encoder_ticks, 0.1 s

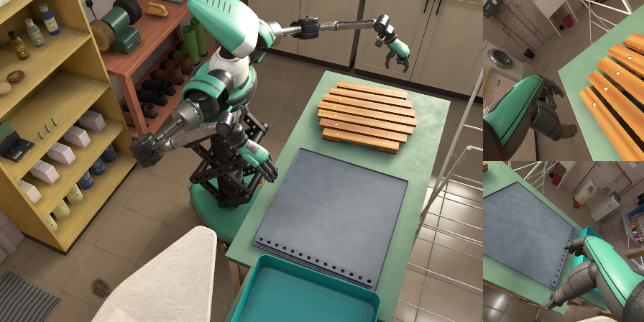R joints 106 110 -67 130 -85 82 -158, 345 -398 271, 0 0 -100, 100 0 0, 96, tips 15 -12 123, 21 106 124, 4 106 125, -12 107 122, -28 104 102. L joints 68 57 -40 69 65 -70 2, 627 460 142, 0 0 -100, -100 -1 0, 39, tips 15 -10 124, 15 -84 126, 6 -43 74, -10 -41 66, -21 -39 59. Torso joints 262. Base. Camera 760 -1230 1449, -32 55 -77, 90 44 -6
3255,3297,1285,3526,1083,2986,246,96,15,-12,123,21,106,124,4,106,125,-12,107,122,-28,104,102,2822,2700,1589,2834,2789,1250,2071,39,15,-10,124,15,-84,126,6,-43,74,-10,-41,66,-21,-39,59,262,0,0,2048

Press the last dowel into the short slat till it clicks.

3255,3297,1285,3526,1083,2986,246,96,15,-12,123,21,106,124,4,106,125,-13,107,122,-28,104,102,2869,2692,1598,2787,2792,1215,2028,40,15,-9,124,15,-85,126,6,-44,74,-10,-41,66,-21,-39,58,262,0,0,2048
